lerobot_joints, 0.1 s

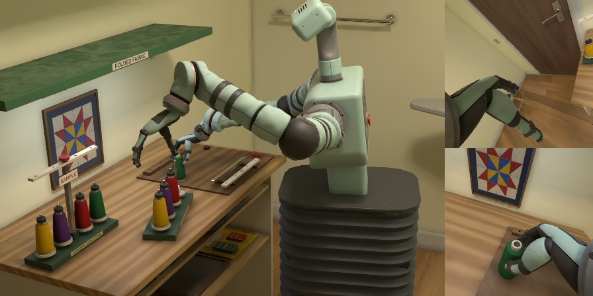R joints 37 53 -36 99 49 -64 103, 585 -247 78, 23 44 -87, 89 -46 0, 34, tips 13 16 105, 18 62 105, 3 62 105. L joints -9 103 42 104 114 -115 97, 409 522 394, 0 0 -100, -71 -71 0, 81, tips 13 10 103, 18 -89 104, 3 -90 105. Torso joints 244. Base. Camera -63 1917 948, 21 -92 -34, -98 -21 -3
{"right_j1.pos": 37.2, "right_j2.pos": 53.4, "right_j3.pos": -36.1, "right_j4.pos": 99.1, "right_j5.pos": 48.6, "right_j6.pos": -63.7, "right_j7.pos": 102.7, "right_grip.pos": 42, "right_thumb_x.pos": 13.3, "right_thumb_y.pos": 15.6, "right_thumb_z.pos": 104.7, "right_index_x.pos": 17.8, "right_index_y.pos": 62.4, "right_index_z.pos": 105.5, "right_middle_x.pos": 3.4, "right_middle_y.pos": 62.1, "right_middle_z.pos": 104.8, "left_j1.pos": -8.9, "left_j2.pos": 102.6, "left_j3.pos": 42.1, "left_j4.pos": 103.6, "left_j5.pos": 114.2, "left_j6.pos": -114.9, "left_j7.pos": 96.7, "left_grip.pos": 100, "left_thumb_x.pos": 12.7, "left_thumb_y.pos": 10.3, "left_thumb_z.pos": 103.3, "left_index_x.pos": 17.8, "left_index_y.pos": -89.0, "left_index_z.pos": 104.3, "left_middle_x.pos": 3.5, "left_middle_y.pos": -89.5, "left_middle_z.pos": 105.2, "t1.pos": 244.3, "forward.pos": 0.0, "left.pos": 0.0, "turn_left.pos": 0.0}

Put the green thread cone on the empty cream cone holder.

{"right_j1.pos": 37.7, "right_j2.pos": 54.0, "right_j3.pos": -35.7, "right_j4.pos": 100.3, "right_j5.pos": 49.8, "right_j6.pos": -65.3, "right_j7.pos": 103.5, "right_grip.pos": 22, "right_thumb_x.pos": 13.2, "right_thumb_y.pos": 24.1, "right_thumb_z.pos": 103.5, "right_index_x.pos": 17.8, "right_index_y.pos": 58.2, "right_index_z.pos": 104.9, "right_middle_x.pos": 3.4, "right_middle_y.pos": 61.4, "right_middle_z.pos": 104.6, "left_j1.pos": -8.9, "left_j2.pos": 102.6, "left_j3.pos": 42.2, "left_j4.pos": 103.6, "left_j5.pos": 114.2, "left_j6.pos": -114.9, "left_j7.pos": 96.8, "left_grip.pos": 100, "left_thumb_x.pos": 12.7, "left_thumb_y.pos": 10.3, "left_thumb_z.pos": 103.3, "left_index_x.pos": 17.8, "left_index_y.pos": -89.0, "left_index_z.pos": 104.3, "left_middle_x.pos": 3.5, "left_middle_y.pos": -89.5, "left_middle_z.pos": 105.2, "t1.pos": 244.3, "forward.pos": -0.1, "left.pos": 0.0, "turn_left.pos": 0.0}
